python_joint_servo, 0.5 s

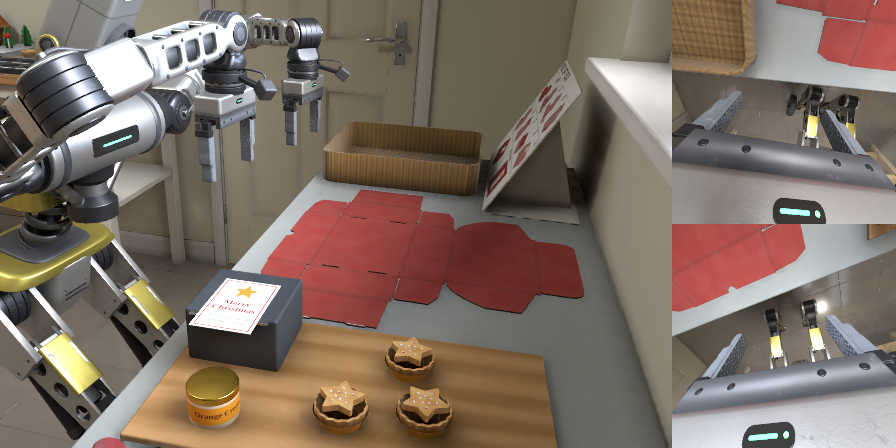R joints 121 16 -86 98 -59 97 -95, 341 -3 166, 0 0 -100, 0 -100 0, 110. L joints 2 115 17 118 121 -94 33, 316 349 129, 0 0 -100, 0 -100 0, 110. Torso joints 222. Base. Camera 853 -829 480, -33 85 -40, 93 37 2
right.servo_j([2.112, 0.276, -1.505, 1.704, -1.021, 1.700, -1.658])
right.gripper.move(0.110)
left.servo_j([0.031, 2.011, 0.304, 2.058, 2.116, -1.636, 0.568])
left.gripper.move(0.110)
torso.move(0.222)
base.move(0.000, 0.000, 0.000)

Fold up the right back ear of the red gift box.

right.servo_j([2.112, 0.278, -1.504, 1.707, -1.022, 1.699, -1.657])
left.servo_j([0.029, 2.015, 0.307, 2.058, 2.118, -1.635, 0.569])
base.move(0.051, 0.007, 0.240)
